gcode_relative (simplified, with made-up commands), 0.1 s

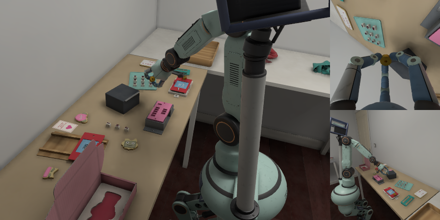R 365 -260 983, 53 -42 -74, 27 91 -33, 21, tips 0 -17 146, 17 10 146, -16 9 146. Base. Camera 16 793 1595, 21 -79 -58, -95 -30 7

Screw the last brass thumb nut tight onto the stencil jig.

G91 G1 X-7.6 Y-11.5 Z-1.9 A0.5 B3.5 C1.3 S6.3
